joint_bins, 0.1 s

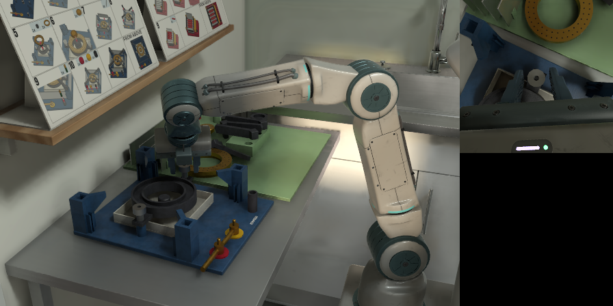R joints -20 10 7 87 -32 85 -85, 519 97 77, 22 -46 -86, -90 -44 0, 39. Torso joints 108. Base. Camera 58 1060 623, 31 -84 -43, -94 -34 -1

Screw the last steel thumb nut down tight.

134 129 127 123 143 129 119 90 128 128 128 128
